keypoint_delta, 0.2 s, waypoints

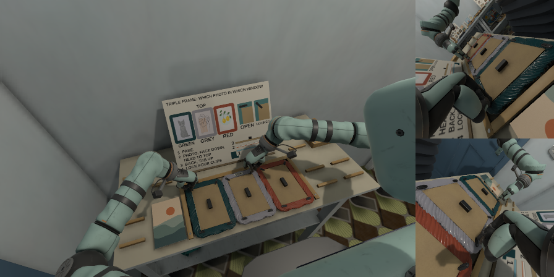R 128 619 429, 0 100 0, -96 0 -27, 0, tips 18 37 68, 14 41 105, 5 36 63. L -107 628 364, 0 100 0, -96 0 -27, 0, tips 18 -37 67, 15 -40 104, 5 -37 63. Base. Camera 659, -5 71 70, 100 7 0

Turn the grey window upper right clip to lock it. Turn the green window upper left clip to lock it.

R500500500500500500500500500t500501500i500499500m500500500 L500492500500499501500499500t501499500i500498501m501500500 B500500500
